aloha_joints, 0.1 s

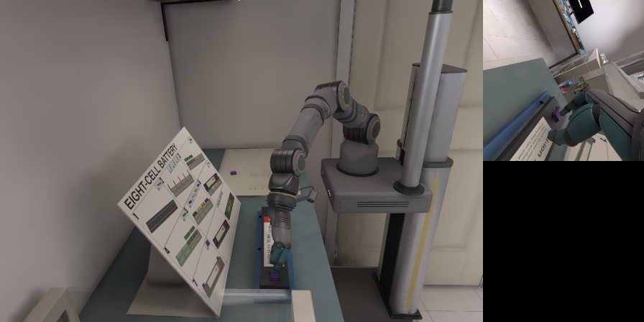R joints -47 49 18 63 -2 30 -42, 372 547 918, 27 3 -96, -4 100 1, 19, tips 13 18 105, 12 61 105, 6 37 62. Torso joints 511. Base. Camera 374 1068 1389, 10 -91 -41, -100 -8 -6
[-0.826, 0.863, 0.311, 1.098, -0.043, 0.525, -0.726, 0.23, 0.013, 0.018, 0.105, 0.012, 0.061, 0.105, 0.006, 0.037, 0.062, 0.511, 0.000, 0.000, 0.000]

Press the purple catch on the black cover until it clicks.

[-0.833, 0.886, 0.299, 1.080, -0.050, 0.544, -0.722, 0.24, 0.013, 0.018, 0.105, 0.013, 0.062, 0.105, 0.005, 0.036, 0.063, 0.510, 0.000, 0.000, 0.000]
